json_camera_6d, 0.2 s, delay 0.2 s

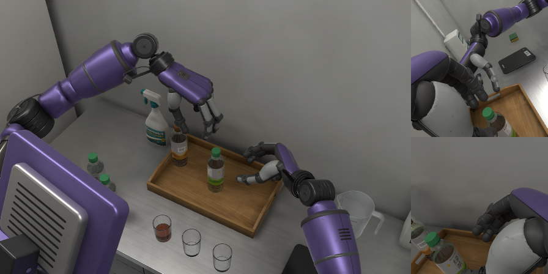R 148 109 1717, -77 20 61, 35 -67 65, 80, tips 26 29 218, 41 135 220, 11 135 219, -17 71 115, -37 68 104. L -34 -26 1672, 13 81 58, -90 -15 42, 60, tips 27 -39 218, 41 -125 219, 11 -125 219, -17 -70 115, -37 -68 104. Camera 1491, 0 -70 -72
{"right": {"position": [0.148, 0.109, 1.717], "rotation": [-0.542, -0.711, -0.448, 0.346, -0.674, 0.653], "gripper": 0.080, "thumb": [0.026, 0.029, 0.218], "index": [0.041, 0.135, 0.220], "middle": [0.011, 0.135, 0.219], "ring": [-0.017, 0.071, 0.115], "little": [-0.037, 0.068, 0.104]}, "left": {"position": [-0.034, -0.026, 1.672], "rotation": [-0.420, 0.573, -0.704, -0.898, -0.148, 0.415], "gripper": 0.060, "thumb": [0.027, -0.039, 0.218], "index": [0.041, -0.125, 0.219], "middle": [0.011, -0.125, 0.219], "ring": [-0.017, -0.070, 0.115], "little": [-0.037, -0.068, 0.104]}}

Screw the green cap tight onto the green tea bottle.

{"right": {"position": [0.161, 0.098, 1.635], "rotation": [-0.494, -0.783, -0.377, 0.514, -0.613, 0.600], "gripper": 0.080, "thumb": [0.026, 0.028, 0.218], "index": [0.041, 0.135, 0.220], "middle": [0.011, 0.135, 0.220], "ring": [-0.017, 0.071, 0.115], "little": [-0.037, 0.068, 0.104]}, "left": {"position": [-0.097, -0.042, 1.677], "rotation": [-0.186, 0.520, -0.834, -0.950, 0.120, 0.287], "gripper": 0.060, "thumb": [0.027, -0.039, 0.218], "index": [0.041, -0.125, 0.219], "middle": [0.011, -0.125, 0.219], "ring": [-0.017, -0.070, 0.115], "little": [-0.037, -0.068, 0.103]}}
